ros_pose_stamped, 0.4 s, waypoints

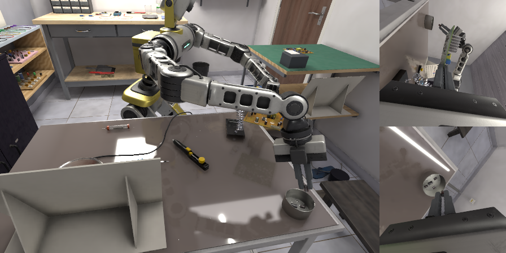R 604 -511 821, 40 -25 -88, 90 -11 43, 8. L 507 -179 850, -3 -100 0, 0 0 100, 1. Base. Camera 419 -954 1242, -23 79 -57, 95 30 3
right_pose: {position: {x: 0.6043, y: -0.5112, z: 0.8207}, orientation: {x: 0.740, y: 0.628, z: 0.073, w: 0.228}}
right_gripper: {position: 0.0084}
left_pose: {position: {x: 0.5066, y: -0.1792, z: 0.8502}, orientation: {x: 0.706, y: -0.011, z: -0.012, w: 0.708}}
left_gripper: {position: 0.0009}
base: {forward: 0.0000, left: 0.0000, turn_left: 0.000}

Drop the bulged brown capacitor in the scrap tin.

right_pose: {position: {x: 0.6043, y: -0.5101, z: 0.7955}, orientation: {x: 0.741, y: 0.628, z: 0.073, w: 0.228}}
right_gripper: {position: 0.0004}
left_pose: {position: {x: 0.5063, y: -0.1792, z: 0.8507}, orientation: {x: 0.704, y: -0.011, z: -0.012, w: 0.710}}
left_gripper: {position: 0.0000}
